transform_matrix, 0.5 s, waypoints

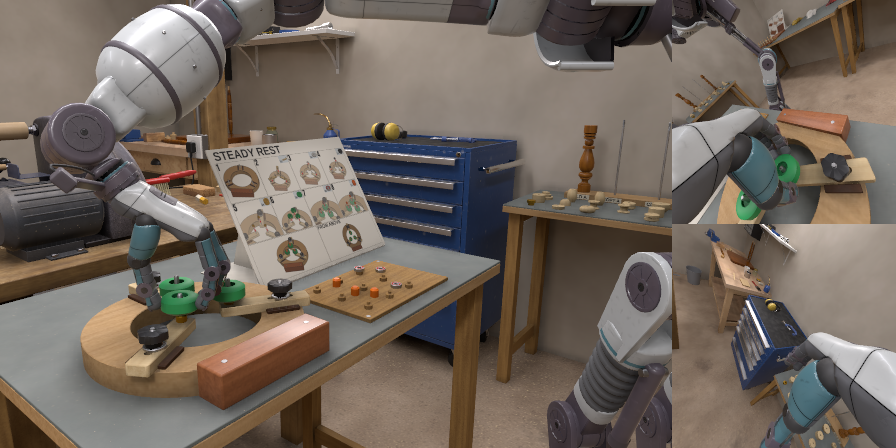R 599 54 573, 0 0 -100, 100 0 0, 119, tips 21 -14 152, 30 130 154, 6 130 155. L -171 851 92, 1 1 -100, -18 98 0, 45, tips 22 -24 153, 34 -88 155, 9 -90 154. Base. Camera -887 663 373, 97 -5 -24, -5 -100 0
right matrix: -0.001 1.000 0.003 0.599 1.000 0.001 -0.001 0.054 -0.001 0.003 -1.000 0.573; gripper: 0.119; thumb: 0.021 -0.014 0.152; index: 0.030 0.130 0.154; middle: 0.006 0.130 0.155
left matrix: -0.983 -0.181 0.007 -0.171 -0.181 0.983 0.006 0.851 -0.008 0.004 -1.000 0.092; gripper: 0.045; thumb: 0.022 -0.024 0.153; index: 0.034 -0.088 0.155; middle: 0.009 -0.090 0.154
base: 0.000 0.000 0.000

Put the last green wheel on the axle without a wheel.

right matrix: -0.001 1.000 0.003 0.599 1.000 0.001 -0.001 0.053 -0.001 0.003 -1.000 0.573
left matrix: -0.983 -0.181 0.007 -0.172 -0.181 0.983 0.007 0.851 -0.008 0.005 -1.000 0.085; gripper: 0.030; thumb: 0.022 -0.042 0.150; index: 0.033 -0.080 0.152; middle: 0.008 -0.081 0.151
